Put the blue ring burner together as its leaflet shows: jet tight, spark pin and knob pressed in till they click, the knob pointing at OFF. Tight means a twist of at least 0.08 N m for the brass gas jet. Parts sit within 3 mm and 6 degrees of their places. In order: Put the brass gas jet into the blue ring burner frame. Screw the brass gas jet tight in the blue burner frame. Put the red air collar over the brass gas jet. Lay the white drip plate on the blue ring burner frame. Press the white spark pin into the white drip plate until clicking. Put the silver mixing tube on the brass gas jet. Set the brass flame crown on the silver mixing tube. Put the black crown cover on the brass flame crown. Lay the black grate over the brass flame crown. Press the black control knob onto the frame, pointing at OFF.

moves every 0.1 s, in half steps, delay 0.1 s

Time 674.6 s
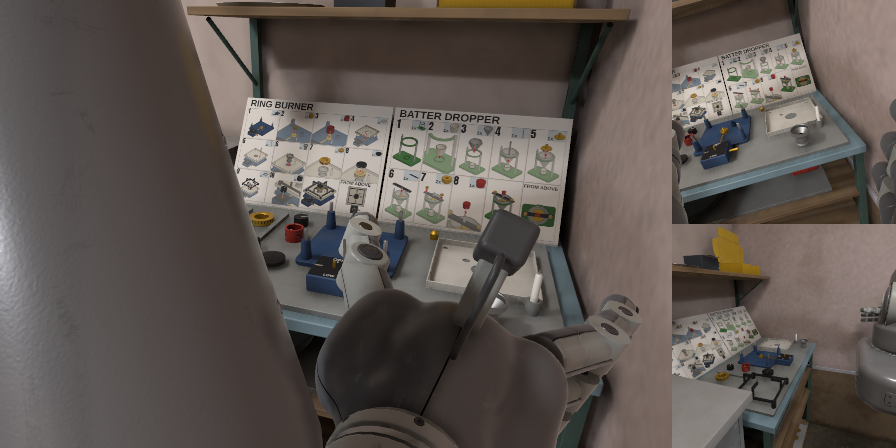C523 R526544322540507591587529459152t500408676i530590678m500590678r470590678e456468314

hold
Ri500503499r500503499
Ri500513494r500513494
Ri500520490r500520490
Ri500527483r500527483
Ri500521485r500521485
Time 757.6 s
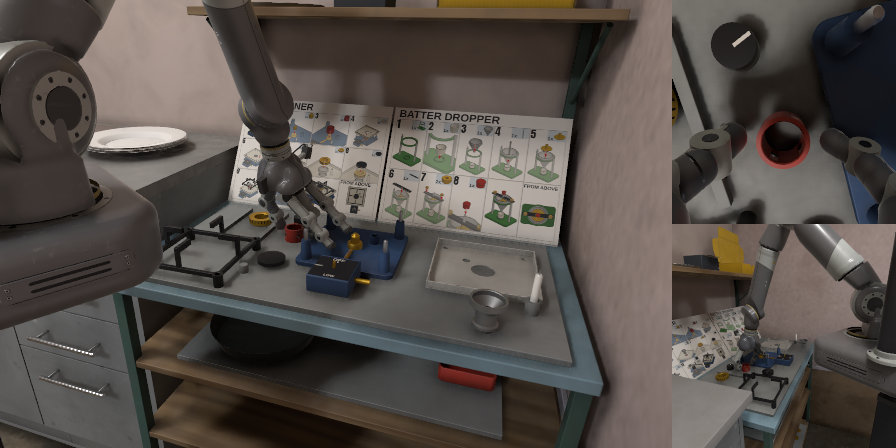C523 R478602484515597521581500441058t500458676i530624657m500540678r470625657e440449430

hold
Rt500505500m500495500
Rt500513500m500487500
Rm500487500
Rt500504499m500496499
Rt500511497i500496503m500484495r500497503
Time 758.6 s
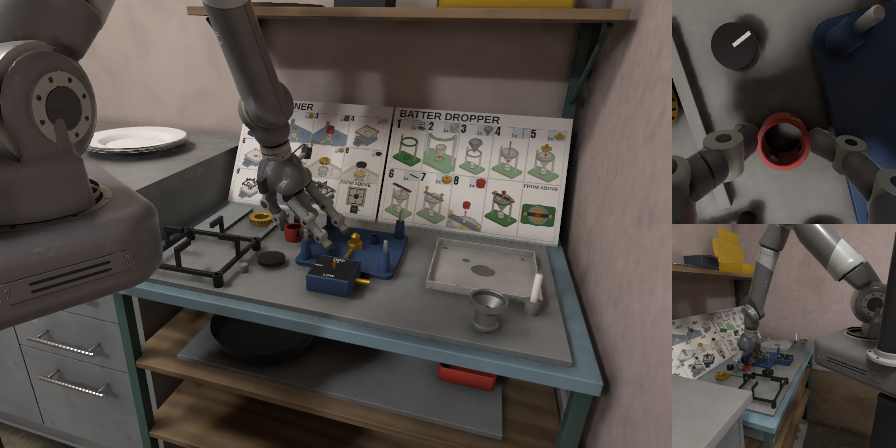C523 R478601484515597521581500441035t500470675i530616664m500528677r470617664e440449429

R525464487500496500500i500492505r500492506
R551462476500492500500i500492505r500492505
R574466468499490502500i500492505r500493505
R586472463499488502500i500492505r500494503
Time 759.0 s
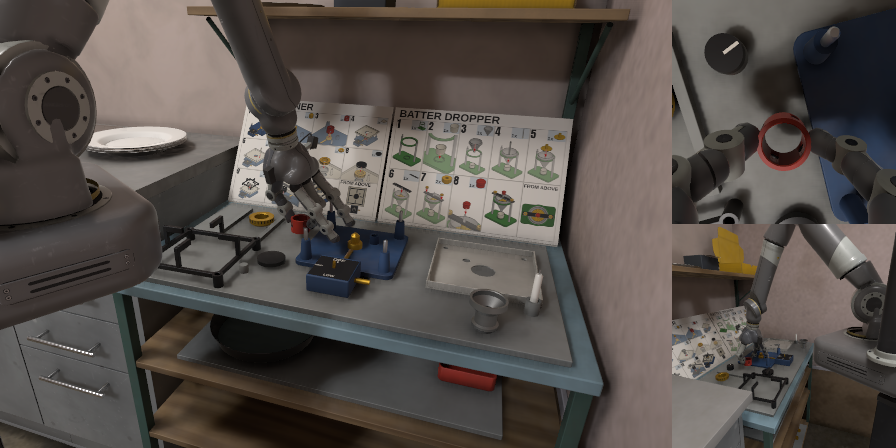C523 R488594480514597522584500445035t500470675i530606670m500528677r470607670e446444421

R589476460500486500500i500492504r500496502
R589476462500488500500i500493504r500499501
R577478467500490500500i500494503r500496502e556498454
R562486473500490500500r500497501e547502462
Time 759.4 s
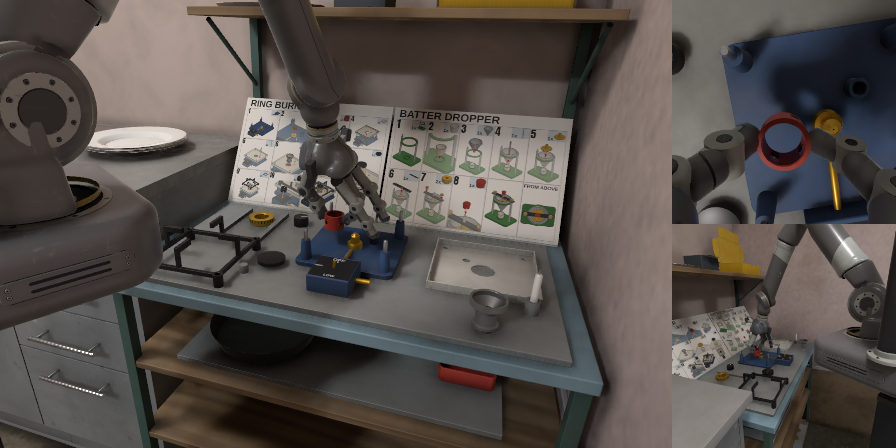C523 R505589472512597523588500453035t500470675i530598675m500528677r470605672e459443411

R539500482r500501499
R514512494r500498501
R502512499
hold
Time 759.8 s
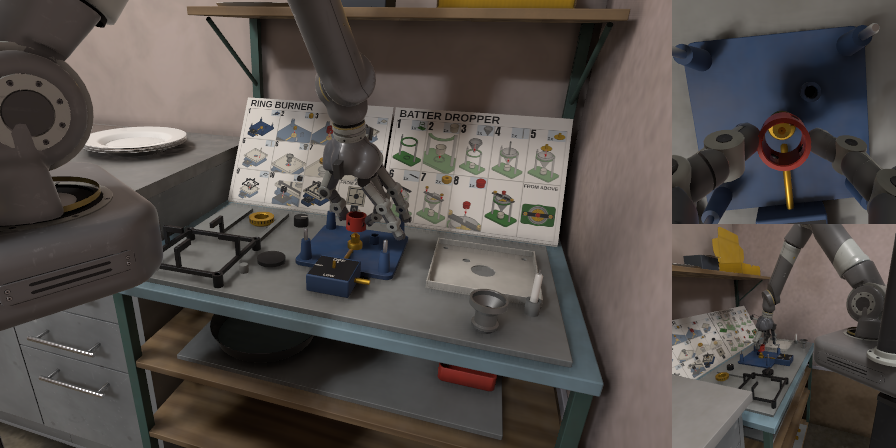C523 R512590469511597523590500456035t500470675i530595676m500528677r470601674e464444409

hold
hold
hold
hold
R498504501
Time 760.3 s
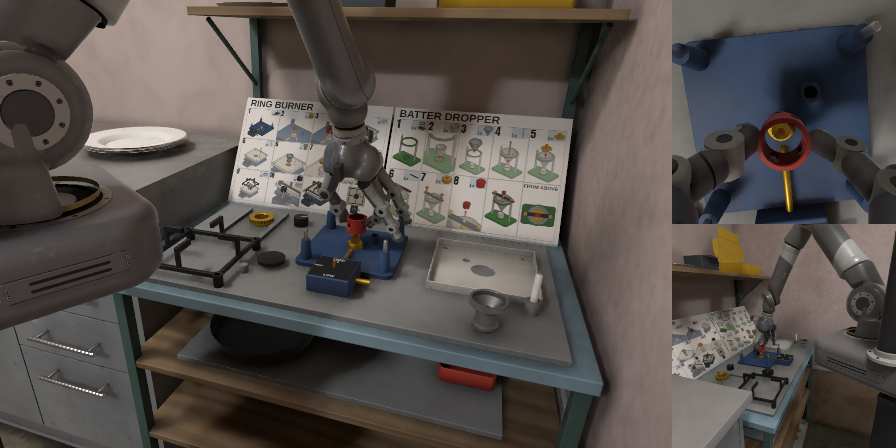C523 R512590469512597523590500456035t500470675i530595676m500528677r470599675e464444409

R496508505498500499500
R497512503
R498512501
R500516500
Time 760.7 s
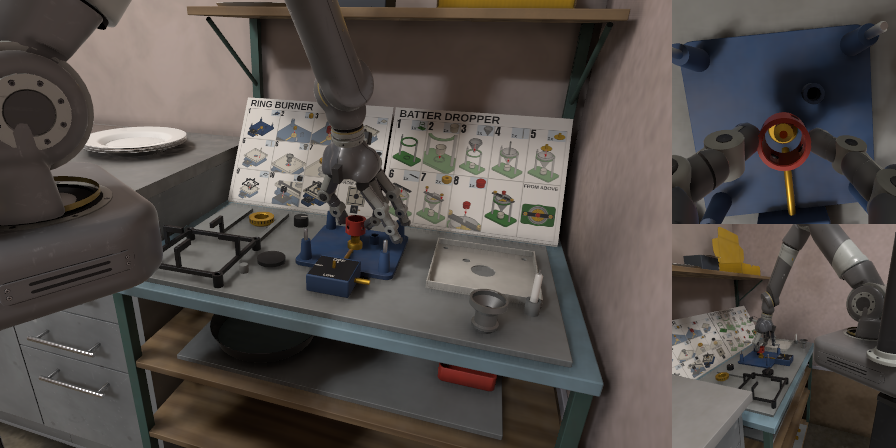C523 R511592470512597522590499456035t500470675i530595676m500528677r470599675e464446411

R500518500
R500520500
R500520500
R500518500
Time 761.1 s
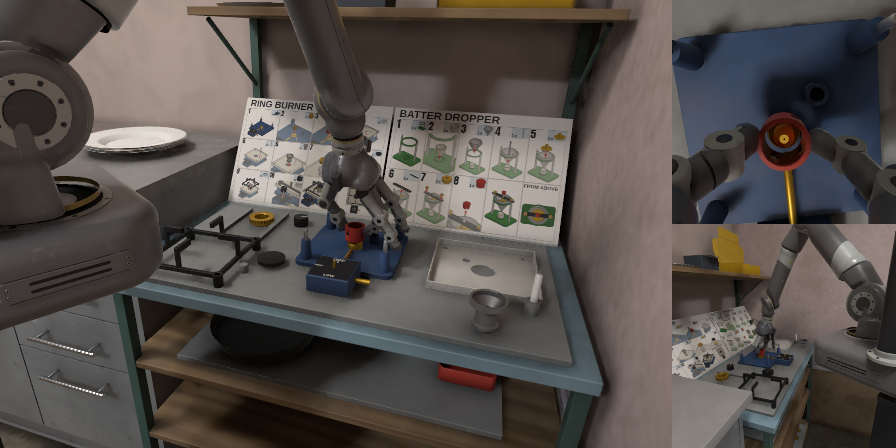C523 R511597470512597522590499456035t500470675i530595676m500528677r470599675e466448412

R500514500
R500512500
R500510500
R500506500
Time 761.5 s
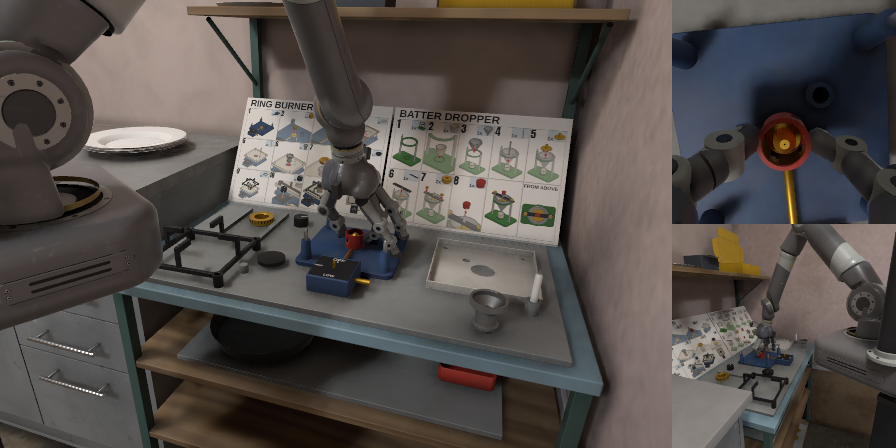C523 R511599470512597522590499456035t500470675i530595676m500528677r470599675e468450414

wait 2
Rt500513496m500480494
Rt500501500m500499500
Rt500498500m500501500
Rt500497500m500502500
Rt500497500m500503500
Rt500492500i500508496m500508500r500507496
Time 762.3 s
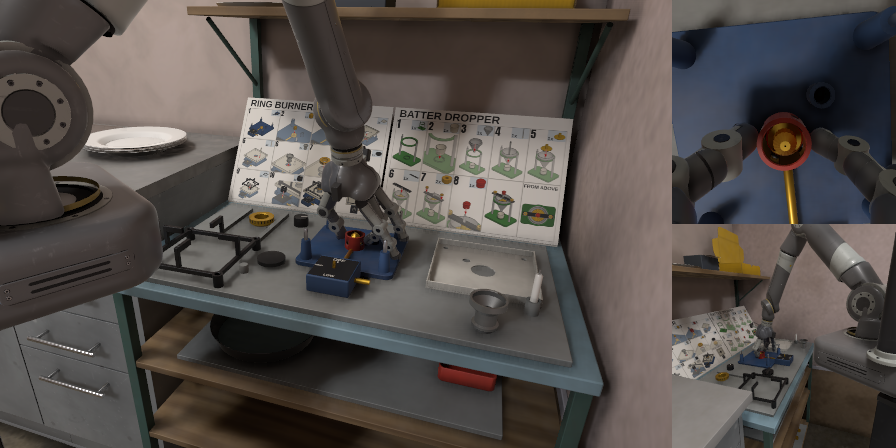C523 R511600470512597522590499456041t500467676i530595676m500531678r470599675e468450414

Rt500486500i500517491m500515500r500515491
Ri500517490m500512500r500516490
Ri500516489r500514490
Ri500513490r500510492
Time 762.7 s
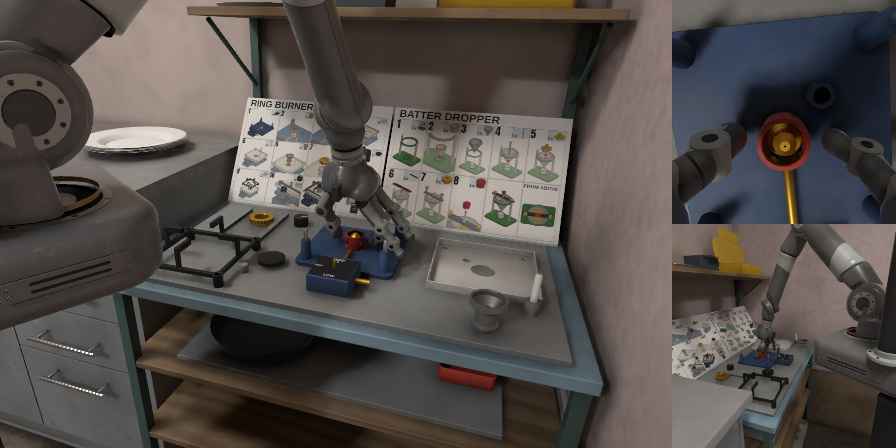C523 R511600470512597522590499456066t500455676i530611667m500544678r470614666e468450414

Ri500510492r500509493
Ri500506495
R500492500r500503497
R500478500i500502498
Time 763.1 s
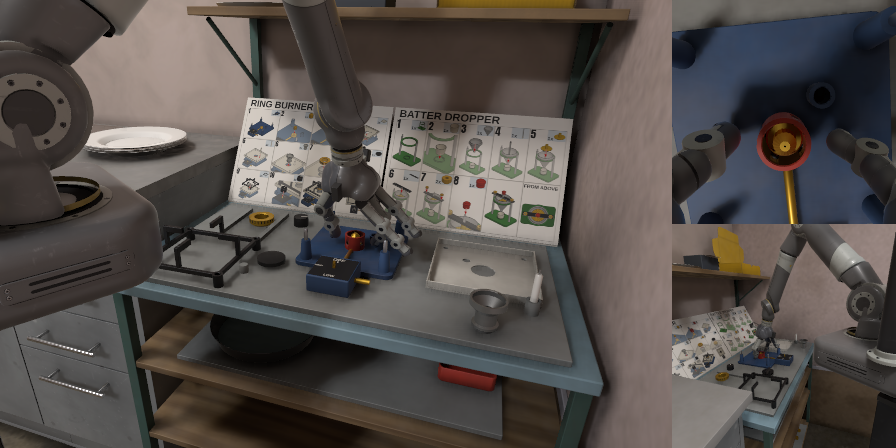C523 R511600470512597522590499456069t500453676i530623658m500545678r470623659e468450414

R507462496r500503497
R521446492
R539450489496484499500
R553472483489458495500
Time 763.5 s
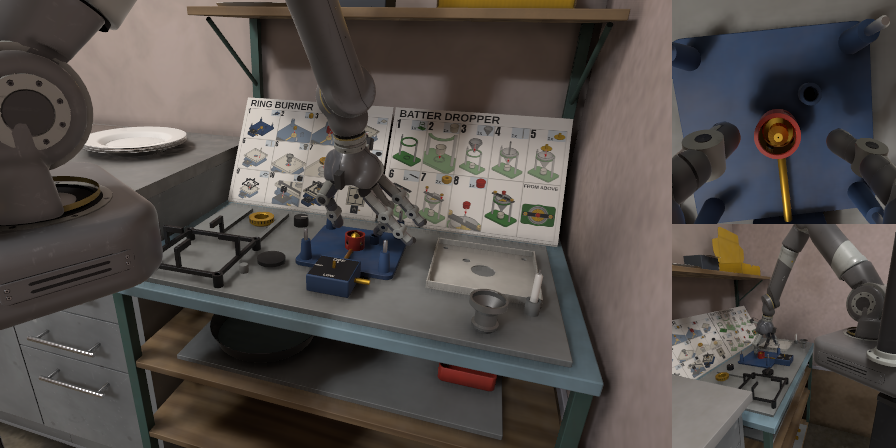C523 R516589468512597522592498460069t500453676i530624657m500545678r470622660e466445408

R567494478485438493500r500504496
R582504477483428493500
R594510472483424493500
R599514469483422493500r500503497
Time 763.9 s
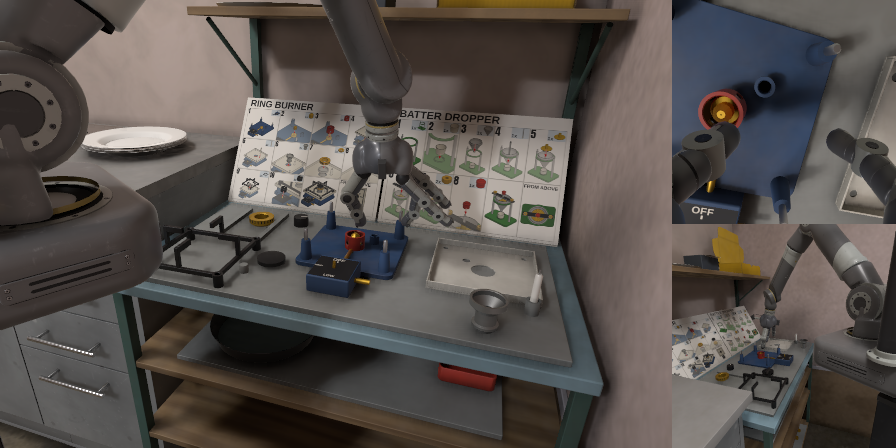C523 R533589463507599515599491513069t500453676i530625657m500545678r470622660e478451404

R602514468485420495500
R604514467484420497500r500503497
R604514467486422498500
R601516470488422498500
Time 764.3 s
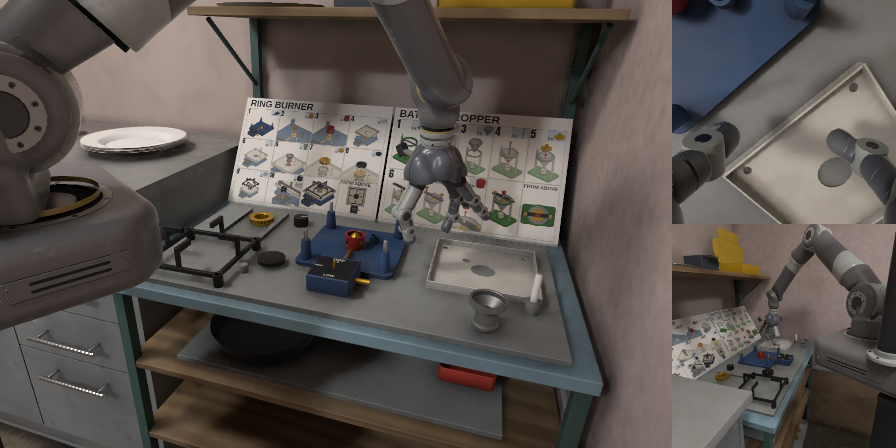C523 R556592455503600506573494568069t500453676i530625657m500545678r470621660e493465399

R592514473490428499500r500503497
R578512476491438502500
R560516482494454500500
R531524493498476499500r500503497
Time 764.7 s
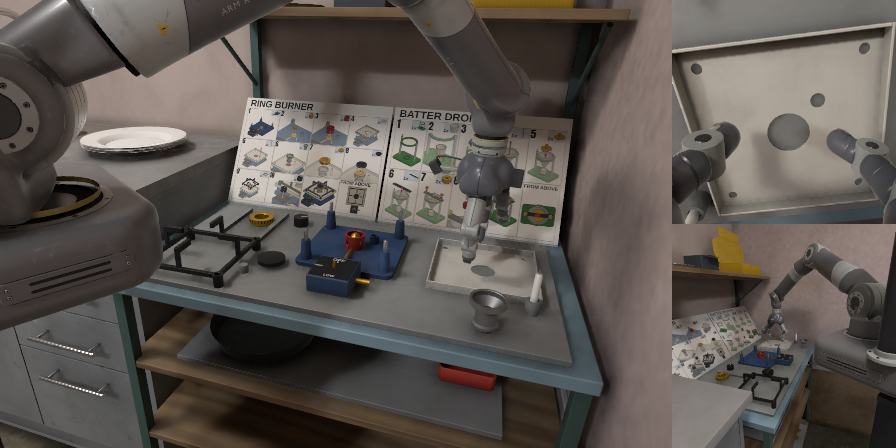C523 R573596450500600500533500594069t500453676i530625657m500545678r470620661e503480398

R509522497
R501510498r500503497
R500502500r500503497
R500500500500500500500r500503497
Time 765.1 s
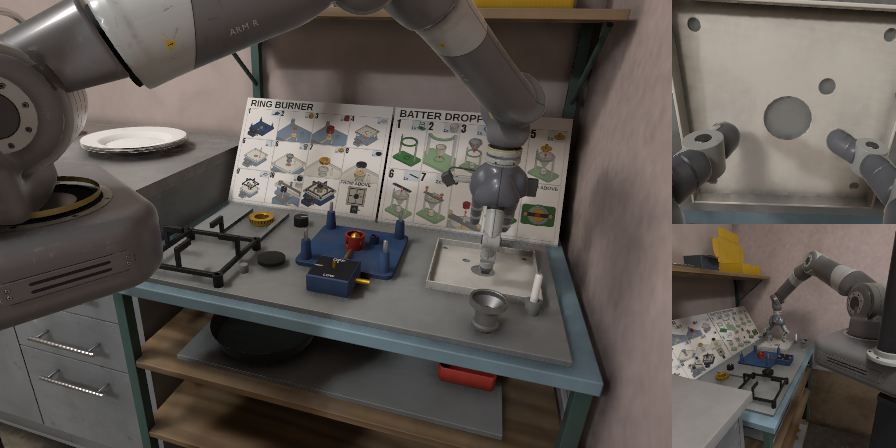C523 R575599449500600500531500595069t500453676i530625657m500545678r470617663e504483398

Rr500503497
hold
Rt500497500m500504500r500510491
Rt500479502i500499501m500520501r500509492
Rt500455496i500496502m500538497r500507493
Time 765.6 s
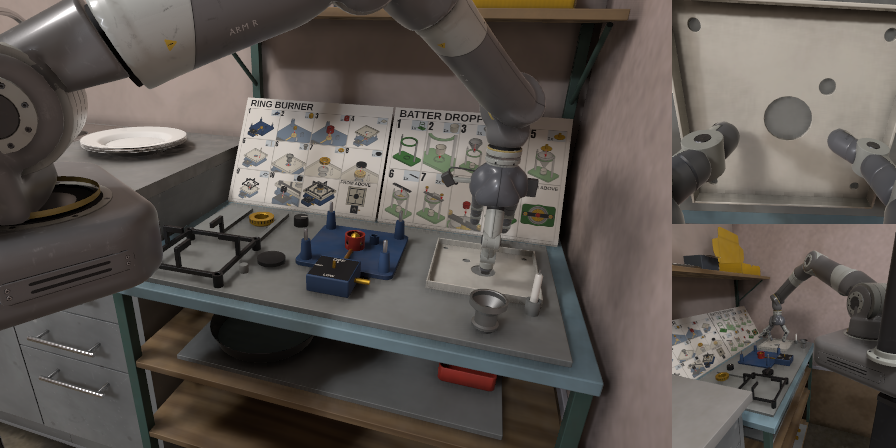C523 R575599449500600500530500595081t500447677i530624657m500552679r470620661e504483398

Rt500442486m500558486r500503496
Rt500447479i500496502r500498500
Rm500530487r500498500
Rm500517491r500498500
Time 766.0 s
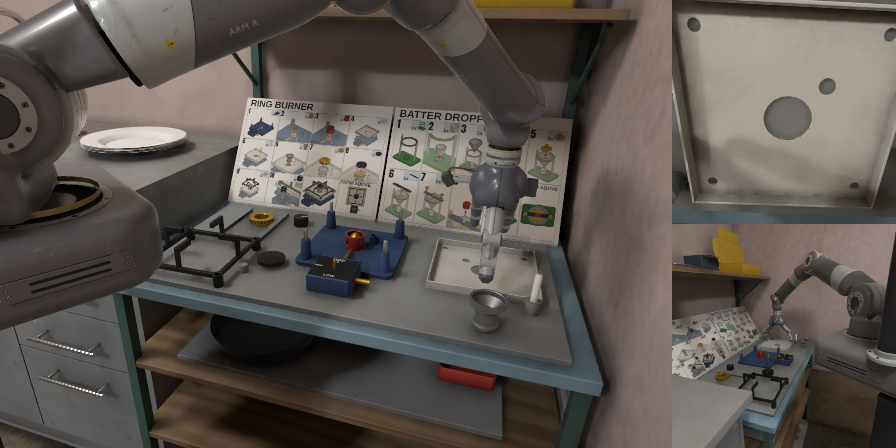C523 R575599449500600500530500595152t500385660i530619660m500611664r470613666e504483398

Rr500498499
Rt500498498r500506493
Rt500498498r500503496
Rr500506494
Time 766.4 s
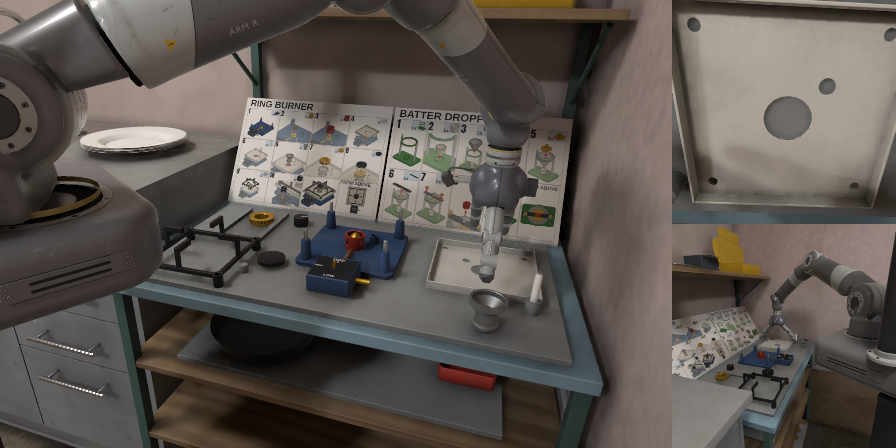C523 R575599449500600500530500595152t500381657i530619660m500618661r470615663e504483398

R499506502t500499499
R499516504
R498528506
R499540504
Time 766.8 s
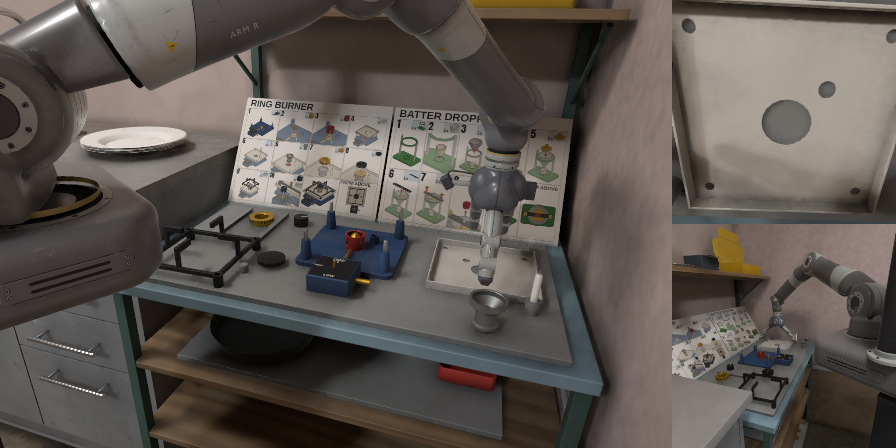C523 R574603450500600500531500595152t500381656i530619660m500618660r470618660e505485399

R499540502
R498530499
R500516500
hold
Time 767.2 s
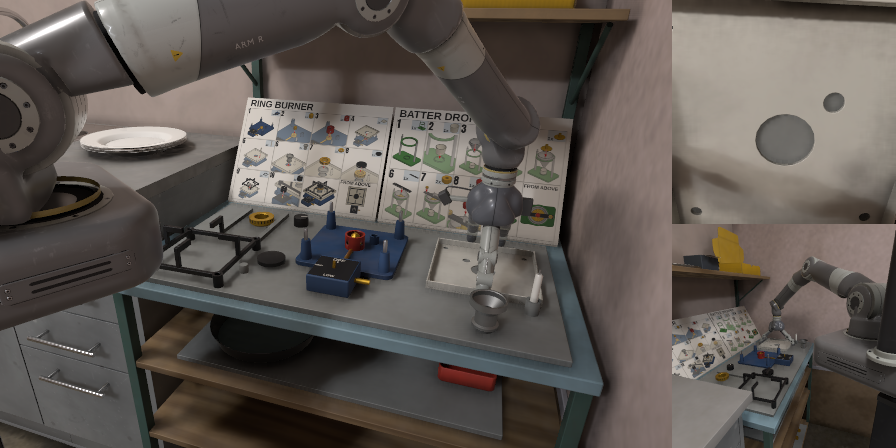C523 R574609450500600500531500595152t500381656i530619660m500618660r470618660e506489400

hold
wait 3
Rt500508507i500491505m500492504r500491505
Rt500512511i500486509m500487508r500487509
Rt500513511m500488508r500488509
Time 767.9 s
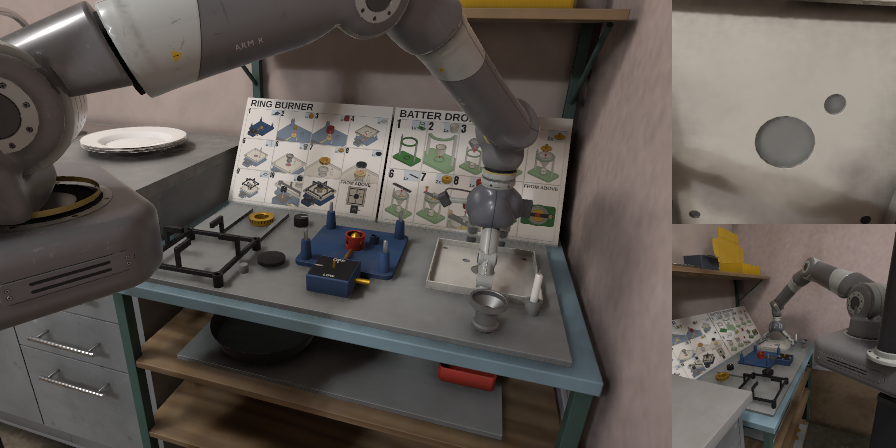C523 R574609450500600500530500595152t500386661i530612664m500612664r470611664e506489400

Rt500501501i500503498m500502499r500501499
Rt500507503i500501498m500500499r500499499
Rt500514507i500496502m500495502r500494502
Rt500520510i500491505m500490506r500489506
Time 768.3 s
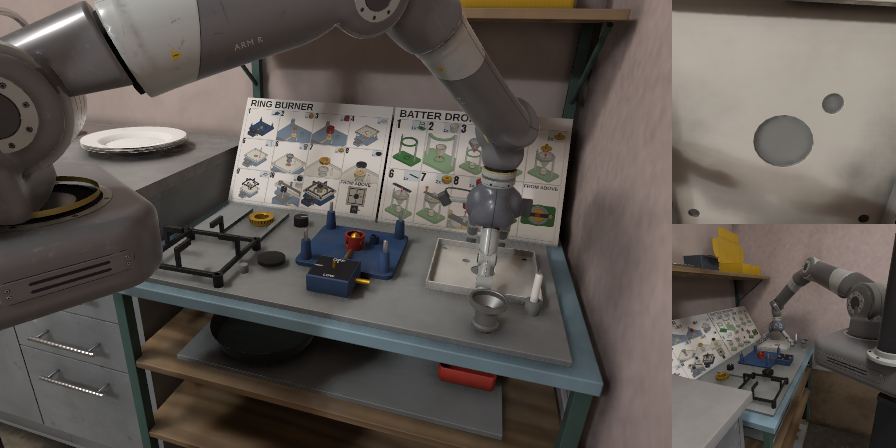C523 R574609450500600500530500595152t500389663i530611664m500611664r470611664e506489400

Ri500491506m500490506r500489507
Rt500521511i500488506m500486507r500485508
R499502502
hold
R500496500m500488506r500487507
R498480499
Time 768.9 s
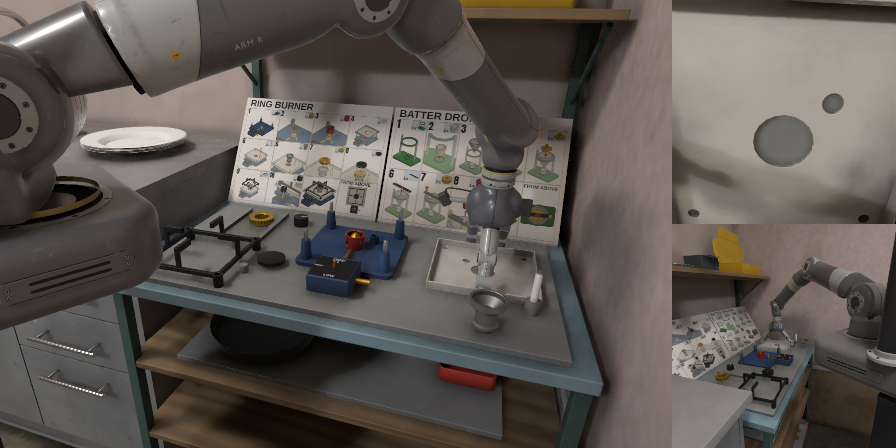C523 R574609450500600500530500595152t500389663i530609665m500609665r470610665e506489400

R500456500
R500428500
R491414503
R472418508
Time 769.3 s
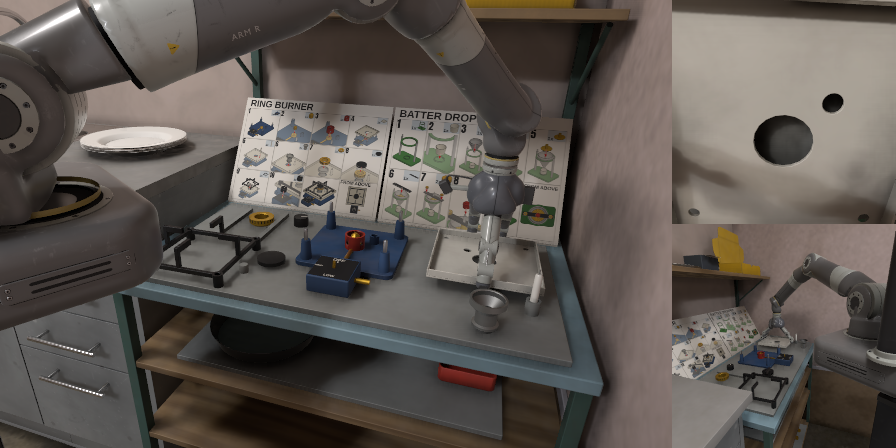C523 R573596451500600501531499595152t500389663i530609665m500609665r470610665e503480398

R454436513498510499500e471442493
R442458518498530499500e468448501
R435474520499550502500e465452512
R429484522499566502500e458454521
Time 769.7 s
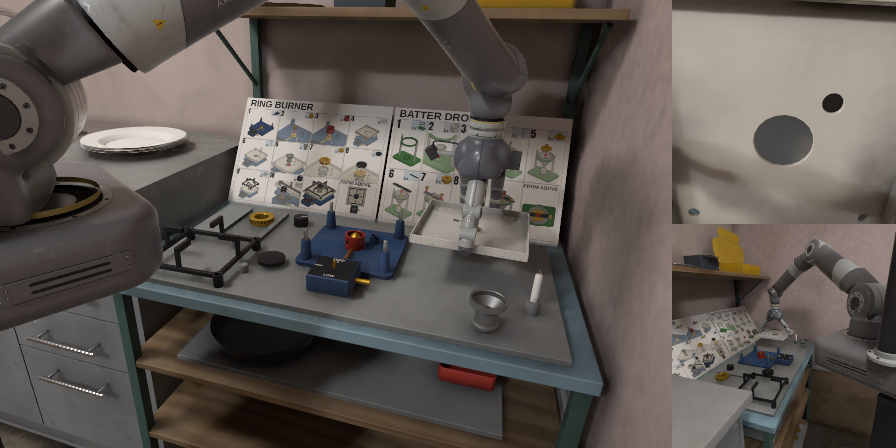C523 R561586454500600500551500586152t500389663i530609665m500609665r470610665e495468399

R422490524499574502500e453454525
R410494527499574502500
R403496529500576500500
R397500531500576500500
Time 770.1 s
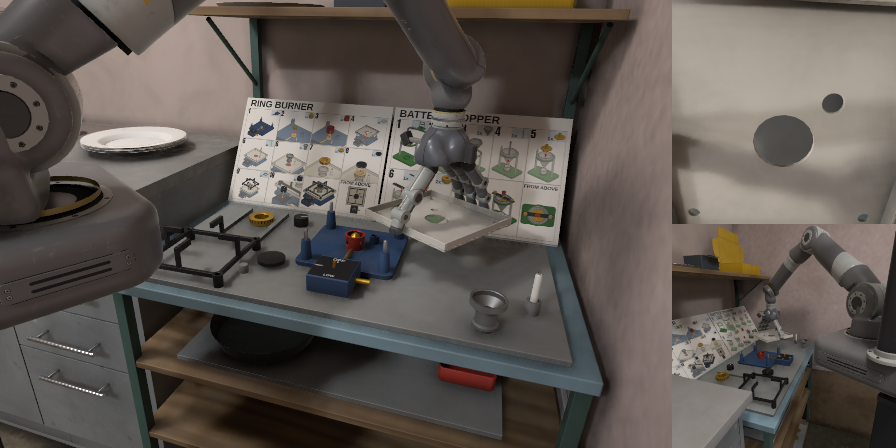C523 R542585460500600500590500544152t500389663i530609665m500609665r470610665e484457405

R394502533499574502500
R395502531499572502500
R406502528500566500500t500520511r500486507
R422500524500556500500
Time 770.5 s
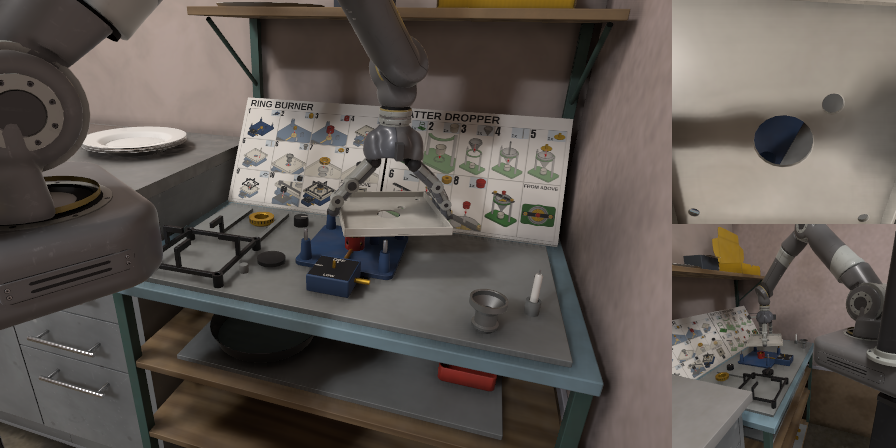C523 R520585467500600500599500489152t500389663i530609665m500609665r470609665e470450413

R445504517499540502500
R472512508499518502500
R491514502500504500500
R498508499500500500500
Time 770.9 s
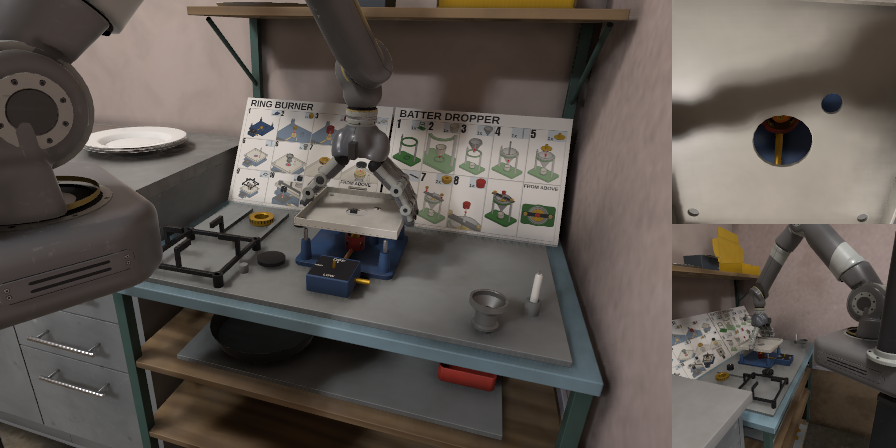C523 R512588470500600500595500470152t500388663i530609665m500609665r470609666e466450416

hold
R500498500500500500500
hold
hold
R500502500
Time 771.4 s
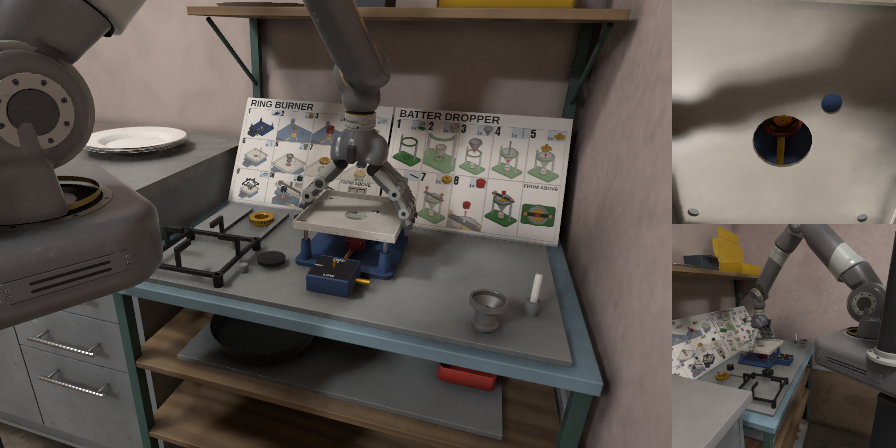C523 R512588470500600500595500470152t500388663i530609665m500609665r470609666e466450416

R500508500498500499500
R500512500
R500514500
R501518498
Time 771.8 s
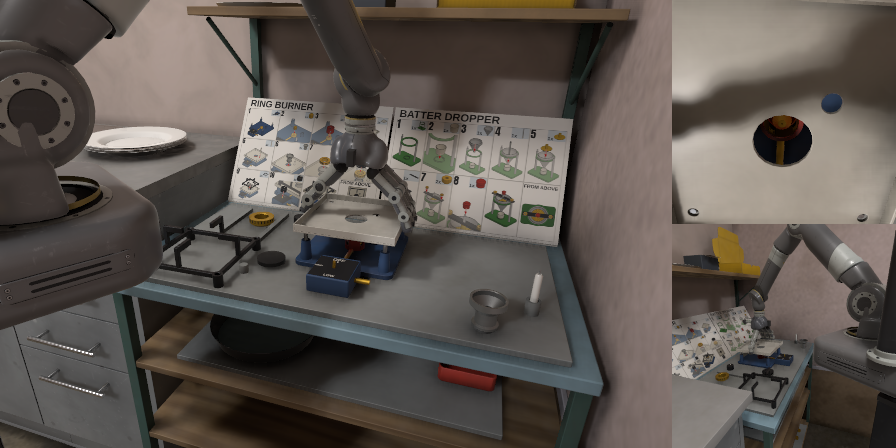C523 R512591470500600499595499470152t500388663i530609665m500609665r470609666e466452418

R500522500
R500520500
R500514500
hold
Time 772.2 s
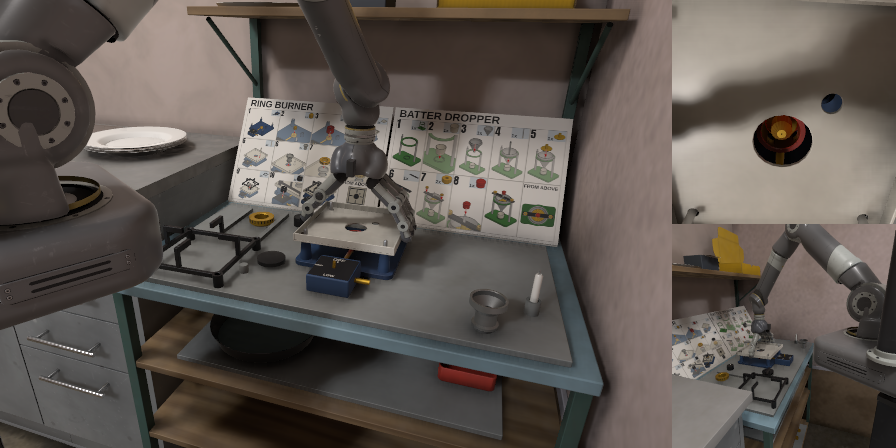C523 R512596470500600499595500470152t500388663i530609665m500609665r470609666e468454420

hold
R500502500t500515508i500493504m500491504r500490505
Rt500505503i500498502m500497502r500497502
Rt500499499i500501499m500501499r500501499
Rt500498499i500502499m500503499r500502499
Rt500497497i500504498m500504498r500504498
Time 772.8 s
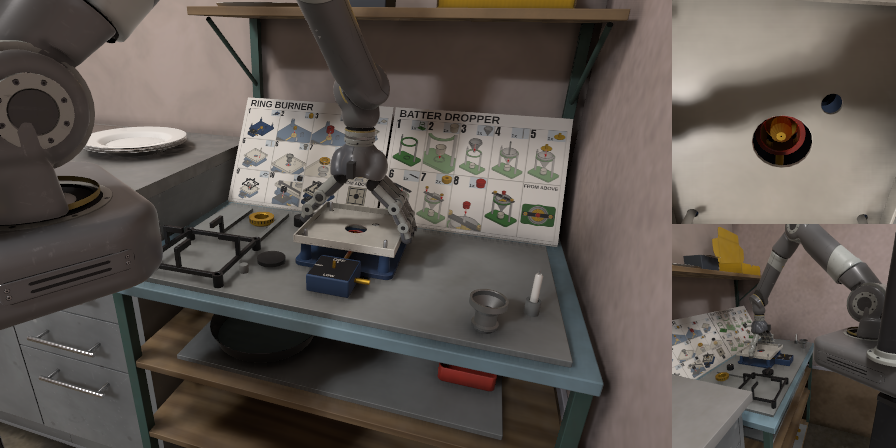C523 R512596470500600499595499470152t500385661i530611664m500611664r470611664e468454420

Rt500496497i500505498m500505498r500505498
Rt500495495i500506497m500506497r500506497
Rr500504497
Ri500502498
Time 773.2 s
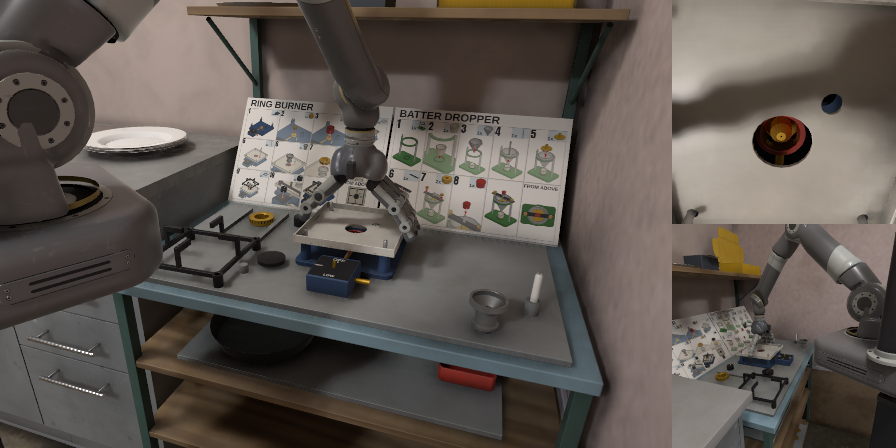C523 R512596470500600499595499470152t500382657i530617661m500618661r470617661e468454420

Ri500501499m500501499r500502499
R500496500
R500486500
R500472500
R498450499
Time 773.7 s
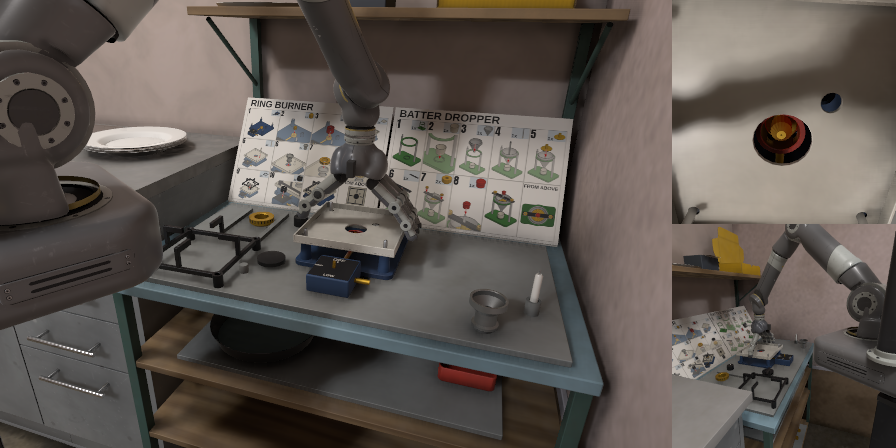C523 R512593470500600499595499470152t500380656i530618660m500618660r470619660e467452418

R499436498
R500444500
R502464501
R502484501
